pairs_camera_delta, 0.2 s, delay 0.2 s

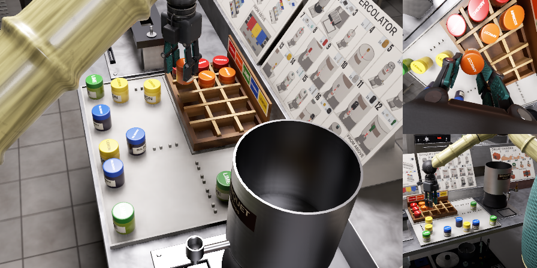R -48 -164 1195, -3 72 69, 83 40 -38, 43. Camera 842, 2 -72 -69

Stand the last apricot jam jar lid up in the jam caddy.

position x=+2 y=+2 z=+29 rotation rx=+0.4 ry=-1.1 rz=-1.5 grip=-9
